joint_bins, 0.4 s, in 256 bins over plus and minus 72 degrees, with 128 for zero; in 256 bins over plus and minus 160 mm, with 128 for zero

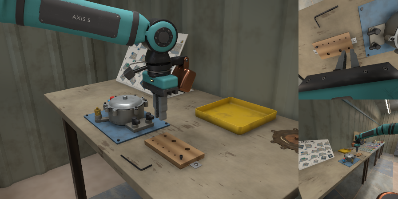R joints 26 10 96 0 74 -14, 673 -297 89, 1 1 -100, 20 98 1, 13. Base. Camera 194 -791 383, 62 70 -34, 74 -68 -5

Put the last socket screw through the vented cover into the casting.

140 131 128 128 125 111 31 128 128 128
